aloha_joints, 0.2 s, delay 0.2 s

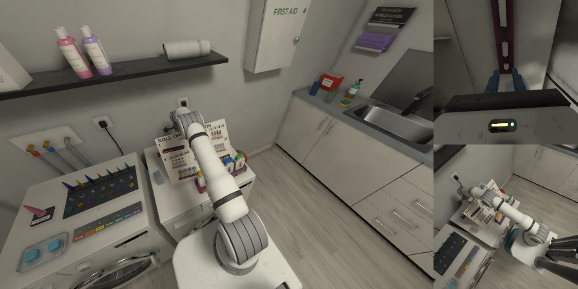R joints 1 69 53 0 58 -92, 782 -15 48, 0 -1 -100, 100 2 0, 28. Torso joints 604. Base. Camera -4 113 787, 62 -32 -71, -46 -89 0
[0.019, 1.198, 0.928, -0.007, 1.011, -1.610, 0.26, 0.604, 0.000, 0.000, 0.000]

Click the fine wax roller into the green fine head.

[0.018, 1.239, 0.902, -0.007, 0.995, -1.610, 0.26, 0.604, 0.000, 0.000, 0.000]
